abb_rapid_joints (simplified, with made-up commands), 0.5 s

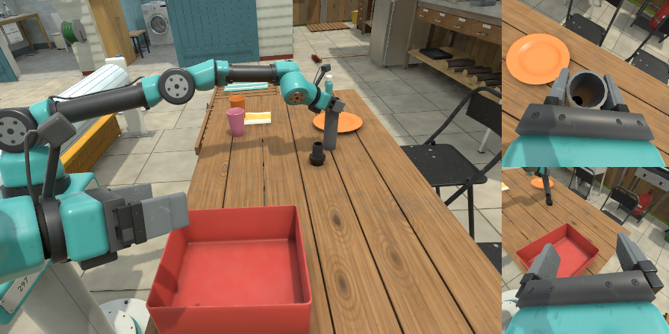R joints 16 15 107 82 41 35, 598 -297 377, 74 61 -29, 67 -66 33, 94. L joints 14 74 20 133 -24 30, 989 432 178, 80 35 -48, 39 -92 -1, 50. Camera 737 -574 610, -6 83 -56, 100 1 -8
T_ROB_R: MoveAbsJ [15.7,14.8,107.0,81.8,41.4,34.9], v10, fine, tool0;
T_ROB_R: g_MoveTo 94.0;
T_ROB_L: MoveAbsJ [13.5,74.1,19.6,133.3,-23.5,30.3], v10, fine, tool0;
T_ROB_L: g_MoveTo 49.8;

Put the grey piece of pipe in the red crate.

T_ROB_L: MoveAbsJ [12.8,70.9,22.4,132.9,-24.4,30.7], v80, fine, tool0;
T_ROB_L: g_MoveTo 40.0;
